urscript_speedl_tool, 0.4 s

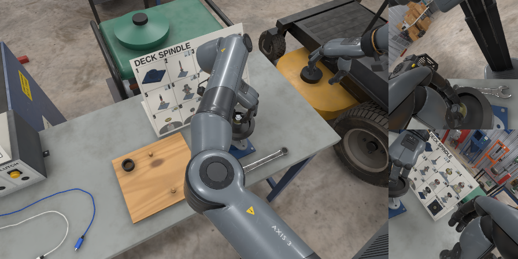R 366 537 515, 0 100 1, -73 -1 69, 44, tips 17 17 123, 26 77 125, 6 77 125, -13 40 67. L 129 636 437, -2 100 0, -93 -2 36, 11, tips 17 -30 123, 25 -60 125, 6 -56 124, -13 -42 57. Base. Camera 822, -1 85 52, 100 1 0

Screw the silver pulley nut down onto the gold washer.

speedl(in_tool([0.000, 0.000, 0.000, 0.00, 0.00, 0.00]), a=5) # right
rq_move(140) # right
set_thumb([0.000, 0.000, 0.000]) # right
set_index([0.000, 0.000, 0.000]) # right
set_middle([0.000, 0.000, 0.000]) # right
set_ring([0.000, 0.000, 0.000]) # right
speedl(in_tool([-0.004, 0.001, -0.004, -0.01, 0.00, 1.55]), a=5) # left
rq_move(255) # left
set_thumb([0.000, 0.000, 0.000]) # left
set_index([0.000, 0.003, -0.002]) # left
set_middle([0.000, 0.000, 0.000]) # left
set_ring([0.000, -0.003, -0.003]) # left
set_base([0.000, 0.000, 0.000])
